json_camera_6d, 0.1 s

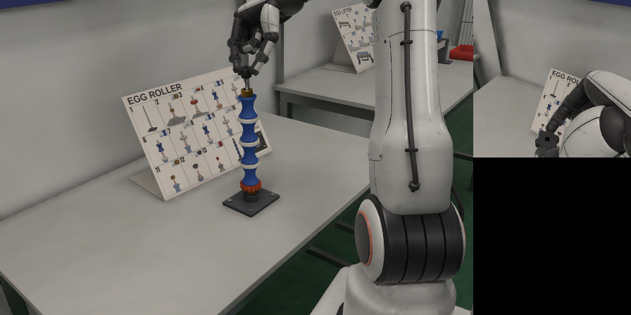R 21 -212 990, -23 97 4, -82 -22 53, 14, tips 22 41 177, 22 88 178, 9 64 88, -15 61 79, -31 59 72. Base. Camera 617, -5 -89 -44
{"arm": {"position": [0.021, -0.212, 0.990], "rotation": [-0.526, -0.091, -0.846, -0.818, -0.219, 0.532], "gripper": 0.014, "thumb": [0.022, 0.041, 0.177], "index": [0.022, 0.088, 0.178], "middle": [0.009, 0.064, 0.088], "ring": [-0.015, 0.061, 0.079], "little": [-0.031, 0.059, 0.072]}, "base": [0.000, 0.000, 0.000]}

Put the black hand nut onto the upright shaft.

{"arm": {"position": [0.021, -0.204, 0.994], "rotation": [-0.525, -0.092, -0.846, -0.818, -0.220, 0.532], "gripper": 0.000, "thumb": [0.023, 0.058, 0.172], "index": [0.025, 0.071, 0.173], "middle": [0.009, 0.064, 0.089], "ring": [-0.014, 0.061, 0.079], "little": [-0.030, 0.059, 0.073]}, "base": [0.000, 0.000, 0.000]}
